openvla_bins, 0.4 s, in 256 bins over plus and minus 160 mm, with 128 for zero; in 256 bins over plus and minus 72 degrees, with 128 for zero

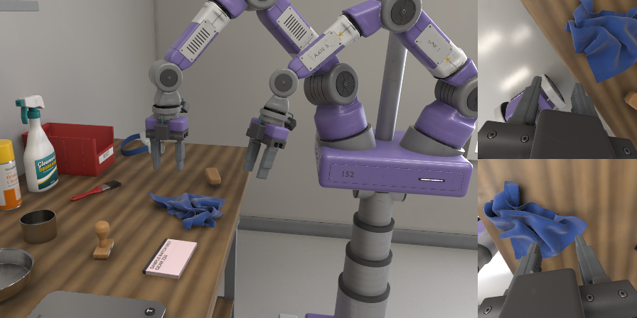R -179 13 1054, -2 94 34, -99 -8 15, 50. L 41 27 1033, -30 94 18, -60 -33 73, 45. Camera 1404, 3 -94 -34

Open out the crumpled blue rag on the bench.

123 129 132 128 128 128 136 122 129 136 127 130 129 122
